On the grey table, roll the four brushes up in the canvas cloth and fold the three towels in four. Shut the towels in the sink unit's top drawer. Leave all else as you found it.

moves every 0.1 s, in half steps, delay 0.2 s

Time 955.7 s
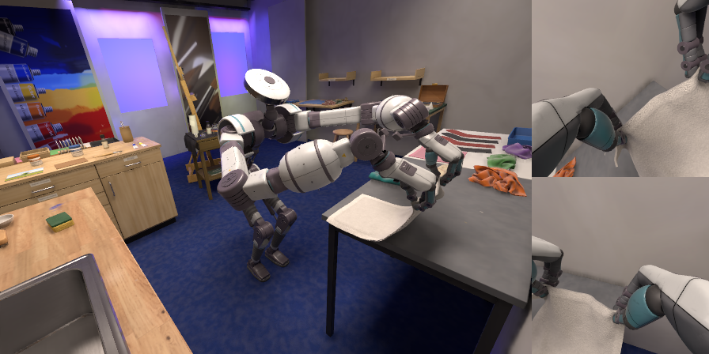C524 R609601405533591524565497424000t522548654i529566656m505561654e469597437 L647601438516598509435504576000t523448654i525431656m505439655e637564567

R459510545492500493500 L456510547494500494500e521504546
R450508557490500495500 L450508559490500495500e522508550
R452510559488500495500 L449512561488500493500e520506550
R454522555488500493500 L454524557489500491500
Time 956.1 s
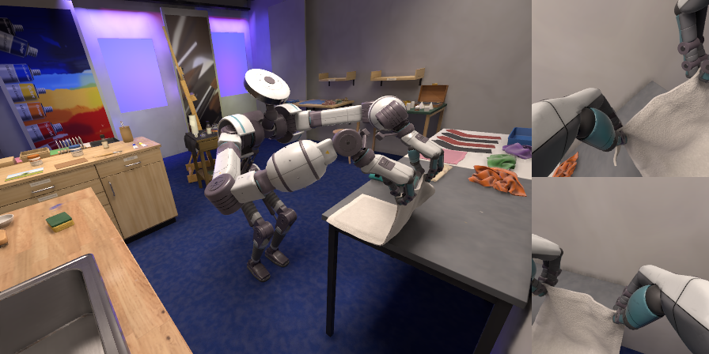C524 R600602415536592516564488424000t522548654i529566656m505561655e454601436 L637602448521598503436512576000t523448654i525431656m505439655e643565579

R458532549489498491500 L458532547491500491500
R461534545489498489500 L461536545491500491500
R461534545491498489500e435522511 L458534547491498491500
R458532547491500489500 L458532549489498491500e510516529
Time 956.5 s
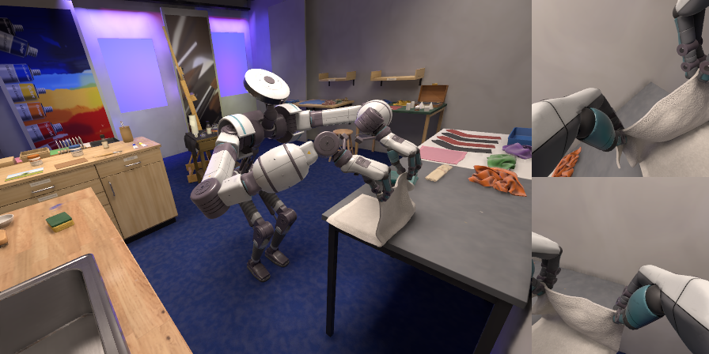C524 R592606425541591509563478426000t522548654i529566656m505561655e443605438 L629606459527596495437522574000t523448654i525431656m505439655e646568587

R461534545489500491500 L461536545489500491500e508520525
R465538544489500491500 L463540541489500489500e508522523
R467542540489498491500 L465544540491500489500e505526514
R465542538489498489500 L467542540491500489500e505526514
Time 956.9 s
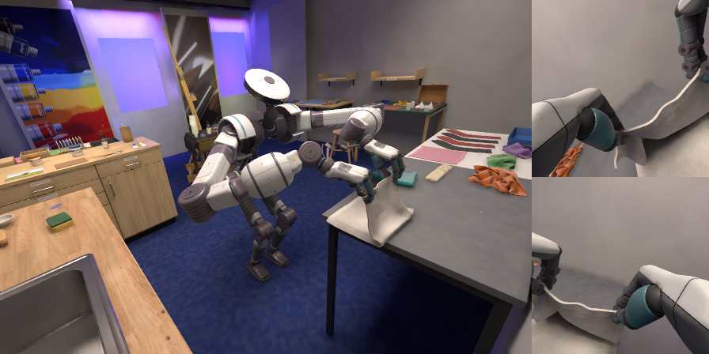C524 R583614435549587500561466428000t522548654i529565656m505561655e428611441 L620613469534593485439534571000t523448654i525431656m505439655e649573594

R465544540489500489500 L465544540489500491500e501530508
R467542540489500489500 L465540540489498489500e502528504
R471540534489500491500 L469542536489498489500e500528500
R474538530489500491500 L474540530489500489500
